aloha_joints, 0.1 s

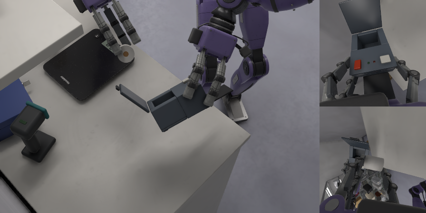R joints -5 51 66 122 99 -85 83, 392 -467 250, 67 38 -64, -70 2 -71, 55. L joints 133 21 -99 101 -135 55 -148, 556 -315 208, 61 -47 -64, -72 0 -69, 110. Torso joints 432. Camera 1099 -489 1033, -53 9 -84, 16 99 0
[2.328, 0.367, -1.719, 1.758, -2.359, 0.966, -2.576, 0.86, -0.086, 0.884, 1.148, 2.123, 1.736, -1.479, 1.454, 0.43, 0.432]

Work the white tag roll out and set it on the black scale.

[2.249, 0.390, -1.684, 1.736, -2.353, 0.885, -2.527, 0.76, -0.163, 0.955, 1.183, 2.085, 1.740, -1.578, 1.421, 0.40, 0.432]
